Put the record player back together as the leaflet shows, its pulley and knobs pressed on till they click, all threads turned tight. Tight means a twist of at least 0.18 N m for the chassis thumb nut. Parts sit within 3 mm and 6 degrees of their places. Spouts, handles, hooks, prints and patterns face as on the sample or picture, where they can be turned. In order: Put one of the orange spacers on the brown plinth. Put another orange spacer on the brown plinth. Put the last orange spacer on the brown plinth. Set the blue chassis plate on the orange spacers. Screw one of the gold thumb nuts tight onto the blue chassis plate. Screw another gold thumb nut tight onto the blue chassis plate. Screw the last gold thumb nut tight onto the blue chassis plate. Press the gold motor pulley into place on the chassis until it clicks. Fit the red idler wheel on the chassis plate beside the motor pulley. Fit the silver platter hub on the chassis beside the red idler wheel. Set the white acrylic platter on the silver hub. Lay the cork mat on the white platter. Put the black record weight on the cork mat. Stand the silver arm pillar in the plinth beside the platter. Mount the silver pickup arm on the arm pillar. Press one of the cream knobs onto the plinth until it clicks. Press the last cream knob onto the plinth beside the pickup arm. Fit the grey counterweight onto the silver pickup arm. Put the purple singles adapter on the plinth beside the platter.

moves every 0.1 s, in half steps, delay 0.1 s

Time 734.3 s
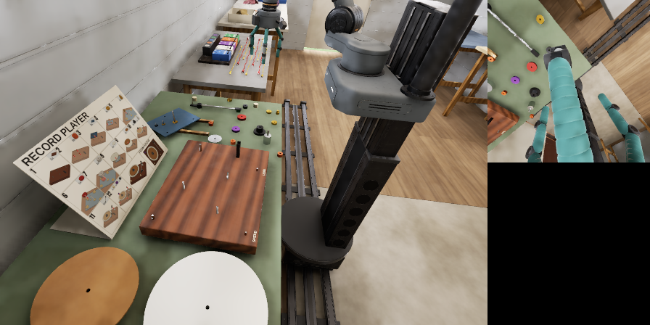C541 R533600552500600500514500599128e566486523

hold
R500504500
R500514500e500514500
R500530500e502530499
R500542500e500542500
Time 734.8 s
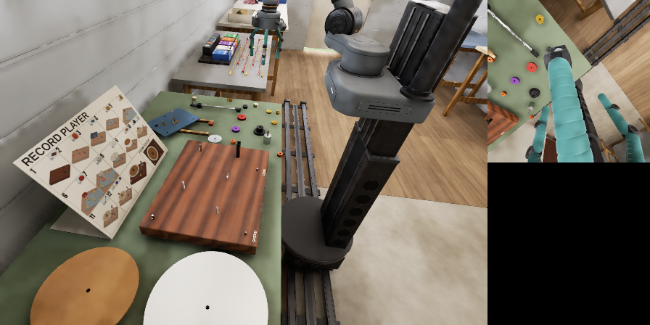C541 R533603552500600500514500599128e566490523

R500550500e497546503
R500550500e497544503
R500544500e498542501
R500540500e499540498
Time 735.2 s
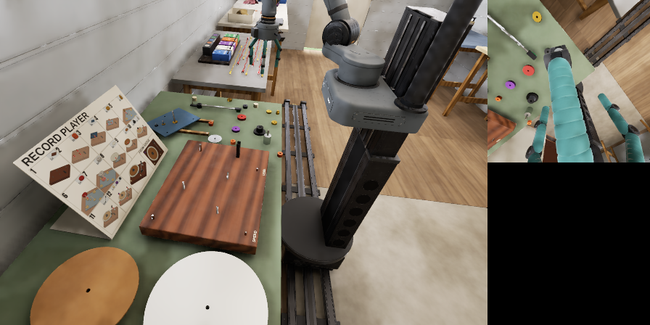C541 R533614552500600500514500599128e565499524

R500542500e500542500
R500542500e500542500
R500542500e502542499
R500538500e502542499
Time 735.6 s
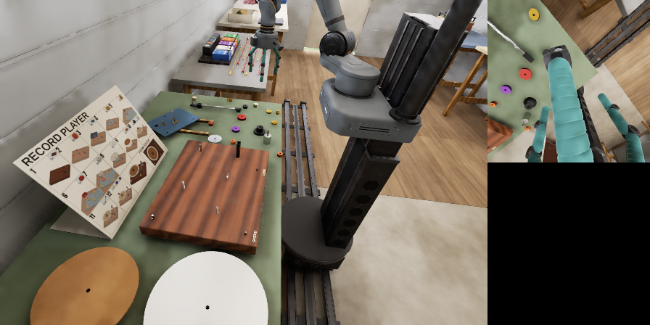C541 R533623552500600500514500599128e565508524

R500540500e500542500
R500540500e500540500
R500532500e503538497
R500516500e507526495
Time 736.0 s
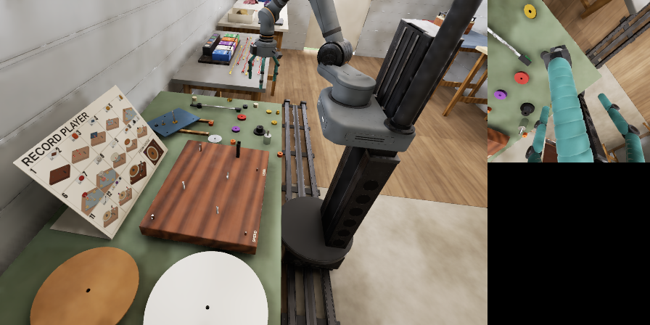C541 R533631552500600500514500599128e565517524

Re503510497
hold
hold
hold
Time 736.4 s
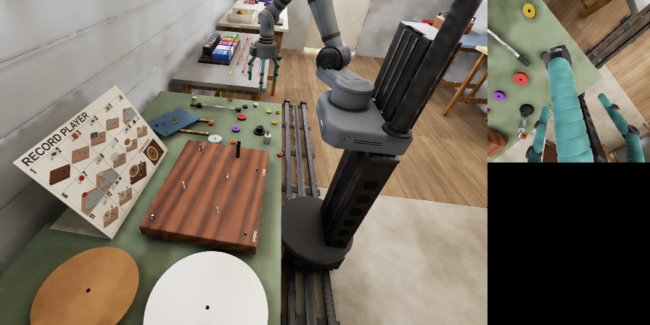C541 R533631552500600500514500599128e566518523

hold
R485506488500496500460
R467512474500492500460
R444518457500486500460
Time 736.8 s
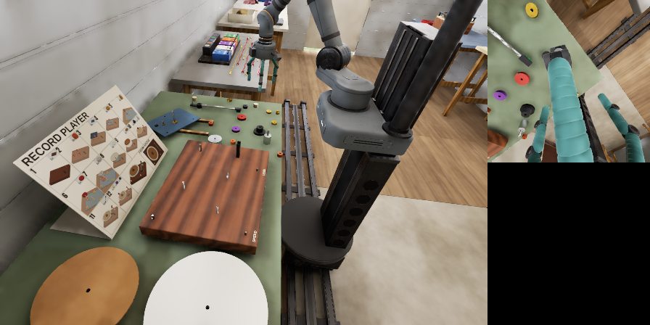C541 R530633550500600500511500599125e563519522

R425524442500482500460
R419526436500480500460
R418528434500480500460
R416526435500480500460
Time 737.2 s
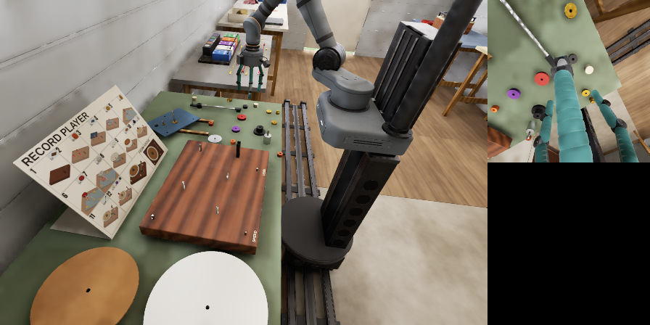C541 R513638536500600500497500600091e549522517

R416526435501480502460
R418526434501480502460
R418526434500480500465
R417526437500480500500
